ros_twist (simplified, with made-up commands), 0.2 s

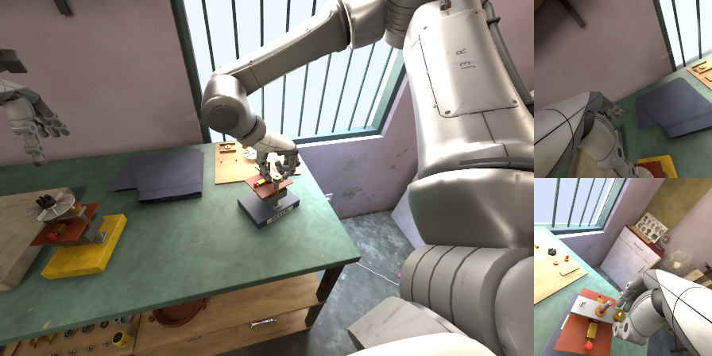R 483 -248 156, 0 -2 -100, -12 -99 2, 26, tips 15 29 134, 26 71 135, 7 72 136, -11 43 72. L 658 191 275, 0 0 -100, -100 0 0, 104, tips 9 10 133, 25 -112 135, 6 -113 135, -11 -113 131. Base. Head -27 41. Camera 131 -38 495, 67 -35 -65, -46 -89 0

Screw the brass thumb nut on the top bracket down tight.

right_twist: {linear: {x: -0.002, y: 0.000, z: 0.001}, angular: {x: 0.00, y: -0.01, z: 1.91}}
right_gripper: {position: 0.027}
right_thumb: {thumb_x: 0.000, thumb_y: 0.000, thumb_z: 0.000}
right_index: {index_x: 0.000, index_y: 0.000, index_z: 0.000}
right_middle: {middle_x: 0.000, middle_y: 0.000, middle_z: 0.000}
right_ring: {ring_x: 0.000, ring_y: 0.000, ring_z: 0.000}
left_twist: {linear: {x: -0.001, y: 0.003, z: 0.000}, angular: {x: 0.00, y: 0.00, z: 0.00}}
left_gripper: {position: 0.104}
left_thumb: {thumb_x: 0.000, thumb_y: 0.000, thumb_z: 0.000}
left_index: {index_x: 0.000, index_y: 0.000, index_z: 0.000}
left_middle: {middle_x: 0.000, middle_y: 0.000, middle_z: 0.000}
left_ring: {ring_x: 0.000, ring_y: 0.000, ring_z: 0.000}
cmd_vel: {linear: {x: 0.000, y: 0.000}, angular: {z: 0.00}}
head: {pan: 0.00, tilt: 0.00}
